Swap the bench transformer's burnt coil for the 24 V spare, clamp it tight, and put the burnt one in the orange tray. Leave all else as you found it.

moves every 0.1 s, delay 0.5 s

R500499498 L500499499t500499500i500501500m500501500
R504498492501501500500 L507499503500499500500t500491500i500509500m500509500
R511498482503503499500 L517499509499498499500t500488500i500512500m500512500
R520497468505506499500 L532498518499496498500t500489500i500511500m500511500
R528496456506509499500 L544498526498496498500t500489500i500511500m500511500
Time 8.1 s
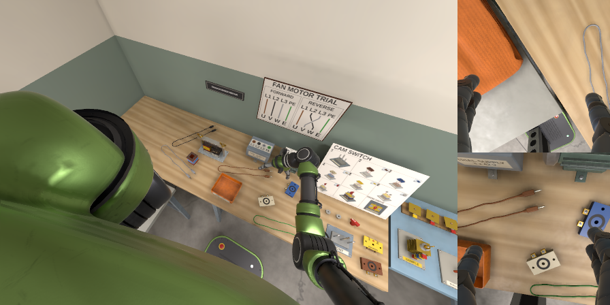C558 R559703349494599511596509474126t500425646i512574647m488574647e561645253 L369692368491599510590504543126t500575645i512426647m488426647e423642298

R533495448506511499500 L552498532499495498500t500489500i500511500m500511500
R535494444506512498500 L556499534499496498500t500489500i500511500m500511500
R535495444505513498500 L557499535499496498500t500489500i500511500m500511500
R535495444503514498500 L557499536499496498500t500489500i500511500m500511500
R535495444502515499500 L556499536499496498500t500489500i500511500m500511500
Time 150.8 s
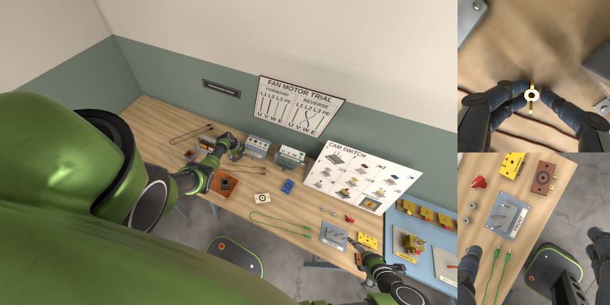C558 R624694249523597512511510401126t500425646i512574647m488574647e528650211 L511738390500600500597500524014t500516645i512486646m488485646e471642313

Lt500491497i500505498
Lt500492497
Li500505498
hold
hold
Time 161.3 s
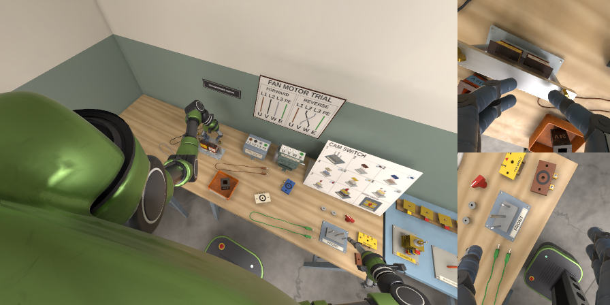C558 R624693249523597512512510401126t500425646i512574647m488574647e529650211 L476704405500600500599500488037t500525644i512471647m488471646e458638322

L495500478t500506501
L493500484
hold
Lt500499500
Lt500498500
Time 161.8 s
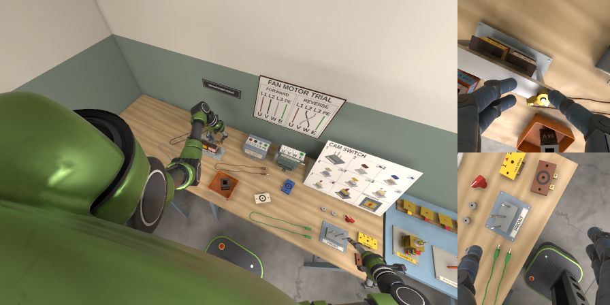C558 R624693248523597512511510401126t500425646i512574647m488574647e528650211 L482704402500600501600500491039t500527645i512471647m488471646e459640317

Lt500497500
L499499499t500496499
L492499497500499500500t500495499
L485499497t500495499
L480499500500498500500t500495499
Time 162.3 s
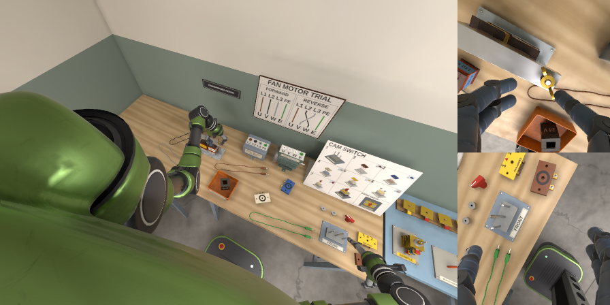C558 R624693249523597512511510401126t500425646i512574647m488574647e528650211 L480704397500600500600500493046t500534646i512471647m488471646e458644311

L480499506500498500500t500495499
L484499513500498500500t500494499
L490499518500498500500t500494499
L498499521t500494499
L506499520501498500500
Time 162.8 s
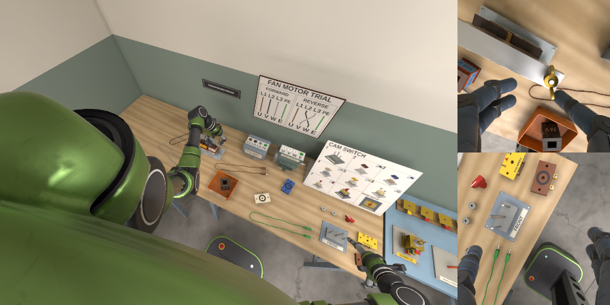C558 R624694248523597512511510401126t500425646i512574647m488574647e528650211 L478704396500600500600500493045t500533646i512471647m488471646e458644311

L514499516501498500500t500498500
L519499509t500501501
L521499500500498500500t500503501
L520499492500498500500t500505501
L516500485500497500500t500506501
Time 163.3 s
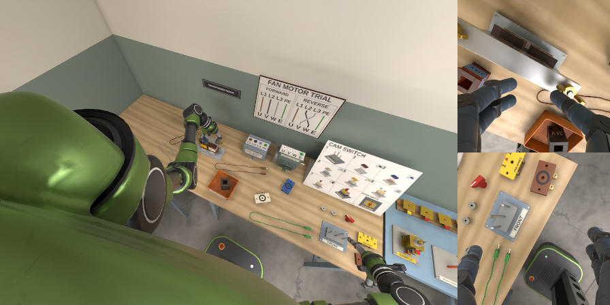C558 R624693249523597512511510401126t500425646i512574647m488574647e528650211 L473704402500600500600500496038t500527645i512471647m488471646e456640318

L511500480t500508502
L503500476500498500500t500508502
L495499476t500507501
L487500480500498500500
L482500486
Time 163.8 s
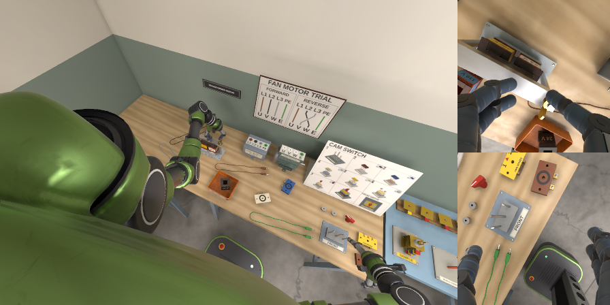C558 R624693248523597512512510401126t500425646i512574647m488574647e528650211 L480704405500600500600500498036t500524644i512471647m488471646e459639319

L482500494t500499500
L485499500t500497500
L487500504t500495499
L489499507t500494499
L491499509t500492499
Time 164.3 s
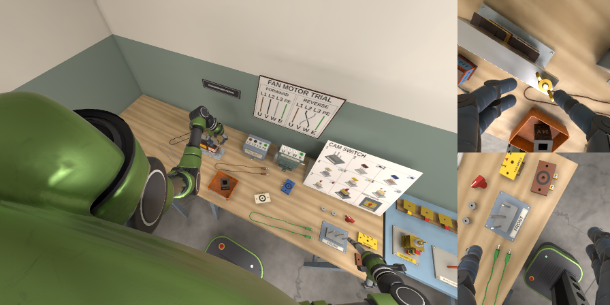C558 R624693248523597512511510401126t500425646i512574647m488574647e528650211 L480704396500600500600500502047t500535646i512471647m488471646e458645309

L493498509500498501500t500491499
L499495503501491501500
L504491496501484501500t500492499i500504500m500504500
L506486495502479500500t500486499i500511500m500511500
L505484496501479500500i500507500m500507500
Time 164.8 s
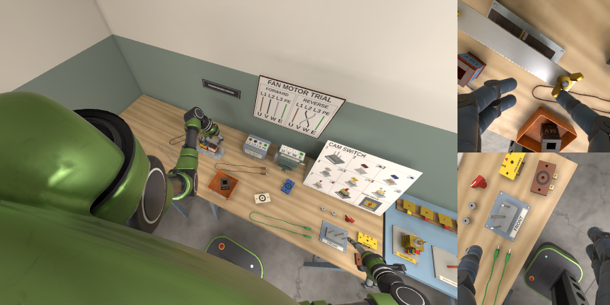C558 R624694249523597512511510401126t500425646i512574647m488574647e528650211 L475705396501600500600499502048t500536646i512471647m488471646e456645310

L504486499501479500500t500493498i500505499m500505499
L504490501500478500500t500485494i500512496m500511496
L506494501500477500500t500498500i500503500m500503500
L506497503500476500500t500497500i500503500m500503500
L507499503501477500500t500491498i500507498m500507499
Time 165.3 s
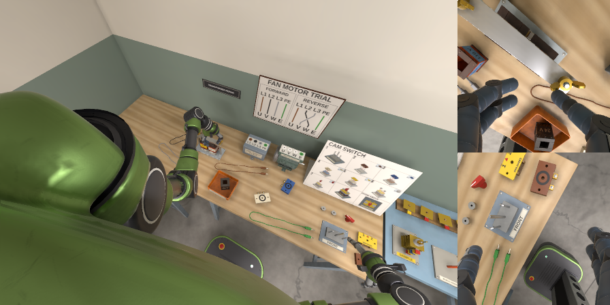C558 R624694249523597512512510401126t500425646i512574647m488574647e528650211 L475702396500600500598500518032t500526646i512477647m488477647e457646305

L507501504501477500500t500501501i500500501m500499501
L507501503501477500500t500496499i500504499m500504499
L507501504500477500500t500507503i500495502m500495502
L508501503500477500500
L507501504500477500500
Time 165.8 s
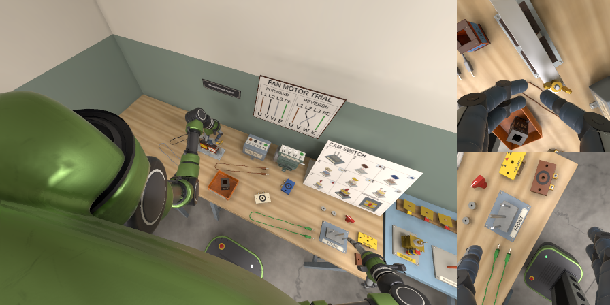C558 R624693249523597512511510401126t500425646i512574647m488574647e528650211 L477699397500600500587500550016t500517644i512484646m488483645e458648302

L507501503501476500500
L507500504501477500500
L506500503501479500500i500499500
L506500503500483500500
L503500501500489500500
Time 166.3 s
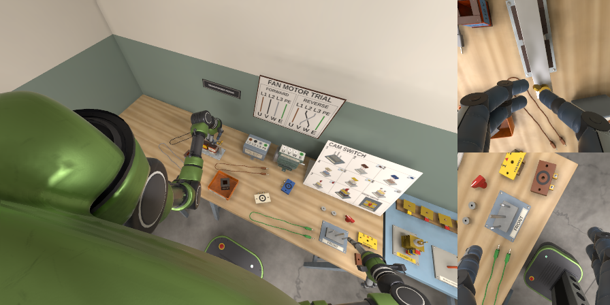C558 R624693249523597512511510401126t500425646i512574647m488574647e528650211 L481700399500600500565500576017t500517645i512484646m488483646e460648300

hold
hold
hold
hold
hold
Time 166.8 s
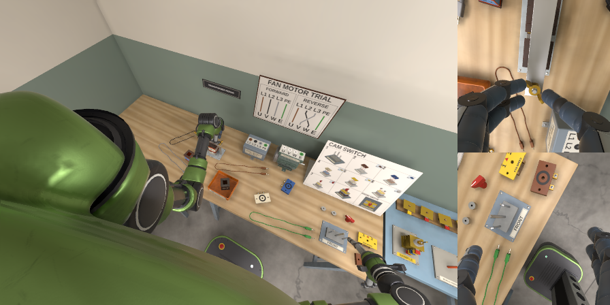C558 R624693249523597512511510401126t500425646i512574647m488574647e528650211 L483700401500600500538500593019t500519645i512482646m488482647e462648299

hold
hold
L500500498
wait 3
L500499499500503500500
L500499500501508501500
L500499500501513501500
L500500500501517502500
L501500499500519502500
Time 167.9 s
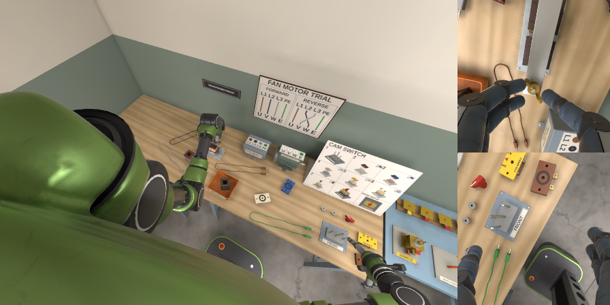C558 R624693249523597512511510401126t500425646i512574647m488574647e528650211 L484700401500600500536500593019t500519645i512482646m488482647e462649299

L501501499500520502500
L501500500501521502500
L501500500501521502500
L501500500501521502500
L501502499500519502500
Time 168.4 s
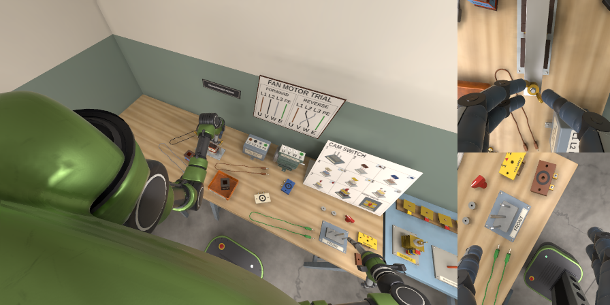C558 R624693249523597512511510401126t500425646i512574647m488574647e528650211 L484700401498600501550500587019t500519645i512482646m488482647e462648300

L500502499500517501500
L500503500500513501500
L500506500501509500500
L500510499501505501500
L500508499502509502500
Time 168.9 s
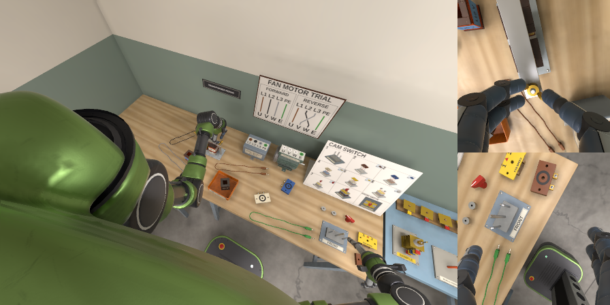C558 R624693249523597512511510401126t500425646i512574647m488574647e528650211 L484701401495600503576502565019t500519645i512482646m488482647e461647302

L501504498503515504500
L501500499505520505500
L502499498506522506500t500501500
L501499498506522506500
L501499498506522506500
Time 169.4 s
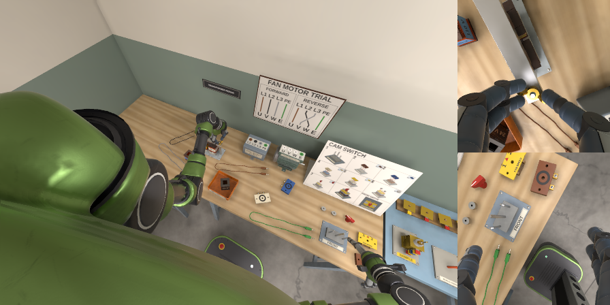C558 R624693249523597512511510401126t500425646i512574647m488574647e528650211 L484704401494600505585503553019t500519645i512482646m488482647e461647304

L501499498506522505500
L501499498507523504500t500501501
L501499498508523503500
L500499498508523503500
L500500498508523503500
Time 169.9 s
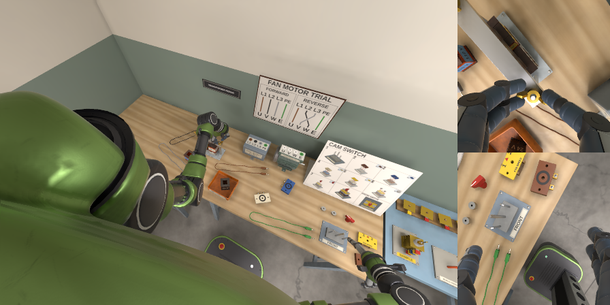C558 R624693249523597512511510401126t500425646i512574647m488574647e528650211 L485704401489598515597507525020t500519645i512482646m488482647e461647303

L500500498508523503500
L500500498508523502500
L500500498508522502500
L500500499507518501500
L500500499506514501500m500501499
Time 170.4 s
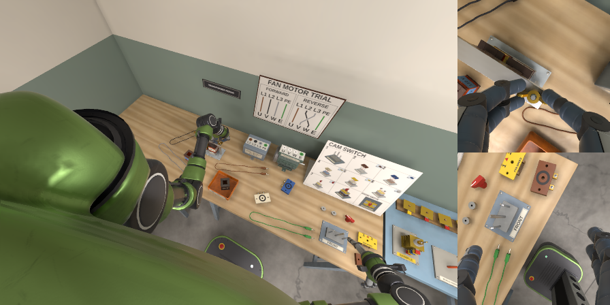C558 R624693249523597512511510401126t500425646i512574647m488574647e528650211 L485704401492595529599511494020t500519646i512482646m488482647e461648300

L500500499504511501500t500501500
L500500500504510501500
L500500500503509500500
L500500499504510500500m500502500
L500500499504509500500
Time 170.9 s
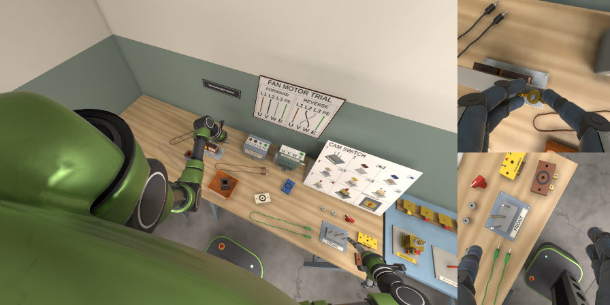C558 R624694249523597512511510401126t500425646i512574647m488574647e528650211 L486704401499592539594514470020t500519646i512482646m488481647e460649298

L500500499504509500500t500499500
L500500500503509500500m500503500
L500500500503509500500
L500500500503509500500t500498499
L500500500504510500500m500503500
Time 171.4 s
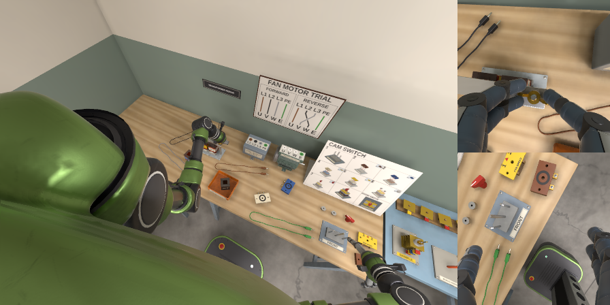C558 R624694249523597512511510401126t500425646i512574647m488574647e528650211 L486704401505590544590515459022t500520646i512482646m488481646e459649298

L500500499506514499500
L500500499507518498500
L500500499506518498500t500497499m500503500
L500500500504515499500
L500500500502512500500m500504499
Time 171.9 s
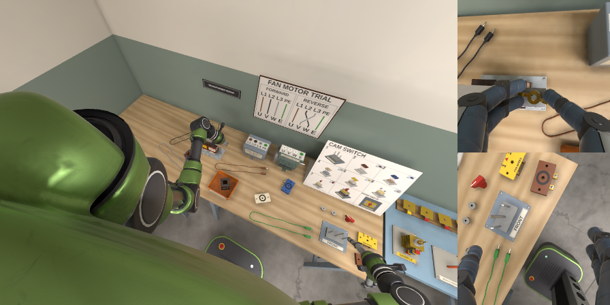C558 R624693249523597512511510401126t500425646i512574647m488574647e528650211 L485704401510588546585516451022t500520646i512482646m488481647e459649298

L500500500502511501500
L500499499500498500500t500496499
hold
hold
hold
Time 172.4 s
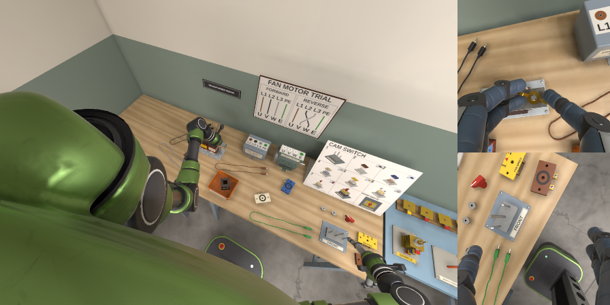C558 R624693249523597512511510401126t500425646i512574647m488574647e528650211 L485704400521585548575518436022t500520646i512482646m488481647e458649298

Lm500504499
L500500499500499500500t500501500i500497500m500501499
L500499499498492501500
L500495499496487502500t500504500i500495500m500498500
L500486498496488502500t500514500i500488500m500487500
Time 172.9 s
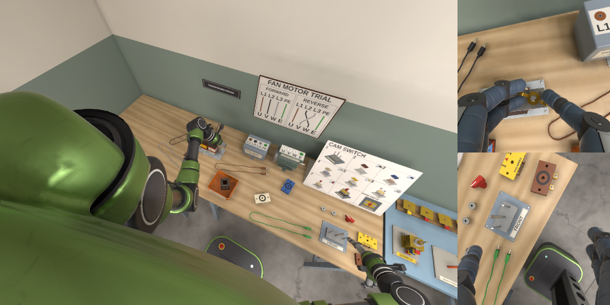C558 R624694249523597512511510401126t500425646i512574647m488574647e528650211 L485704400520585548577517438020t500519645i512482646m488481647e457649298

L498475498498492501500t500524500i500481500m500478501
L490469495499493499500t500527500i500475500m500472500
L480467492499491498500t500527500i500472500m500471500
L465471487498488497500t500519500i500479500m500478500
L454476484498485496500
L445484481498484496500
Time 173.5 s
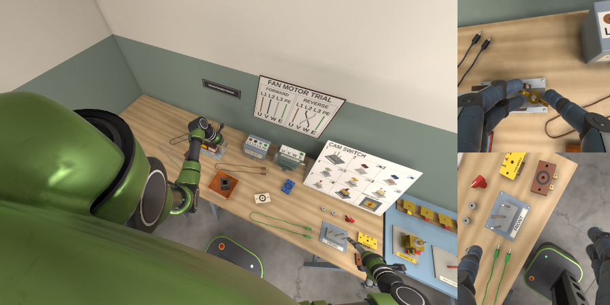C558 R624693249523597512511510401126t500425646i512574647m488574647e528650211 L485702400512587547583517447035t500527645i512474647m488476646e458650296

L441489480498484496500
L440494479498484496500
L439496479498484496500
L440499479498484496500
L440500479498484497500
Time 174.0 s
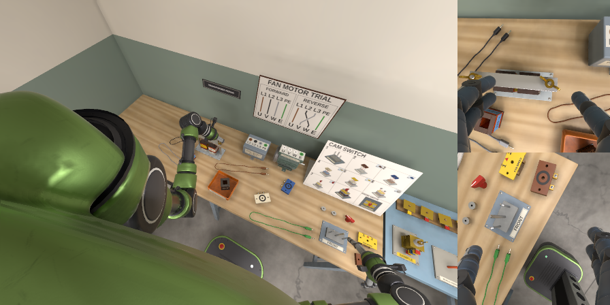C558 R624693249523597512511510401126t500425646i512574647m488574647e528650211 L473689396508588547591512461098t500559646i512443647m488443647e455651290

L443501480498483497500
L448502482498484497500
L462502486498486497500
L476501491498490498500
L489500495499494499500
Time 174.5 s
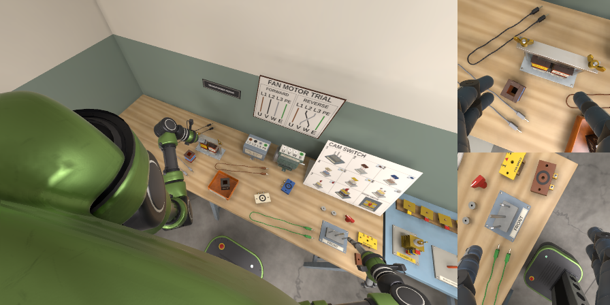C558 R624694249523597512511510401126t500425646i512574647m488574647e528650211 L447687387503589545599505484100t500559646i512443647m488442647e452652283

hold
hold
hold
hold
hold
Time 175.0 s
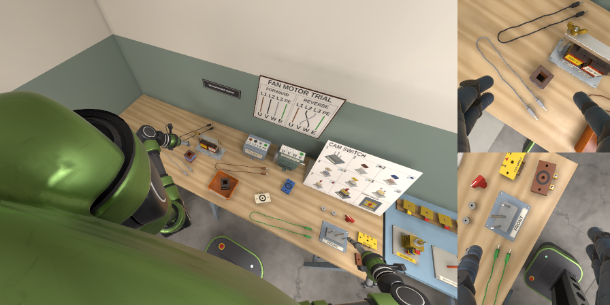C558 R624693249523597512512510401126t500425646i512574647m488574647e529650211 L429688381498590543600500504100t500559646i512443647m488442647e451653281

hold
hold
hold
hold
hold
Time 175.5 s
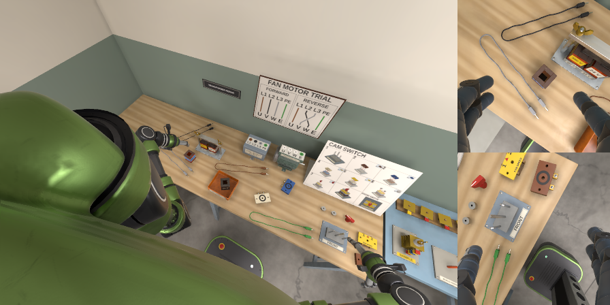C558 R624693249523597512511510401126t500425646i512574647m488574647e528650211 L428688381498590543600500505100t500559646i512443647m488442647e451653281

hold
hold
hold
hold
hold
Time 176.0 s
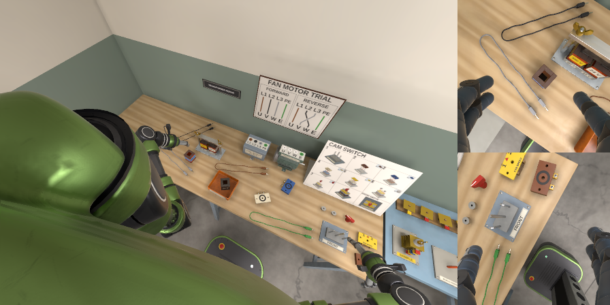C558 R624693249523597512511510401126t500425646i512574647m488574647e528650211 L428688381498590543600500505100t500559646i512443647m488442647e451653281

done
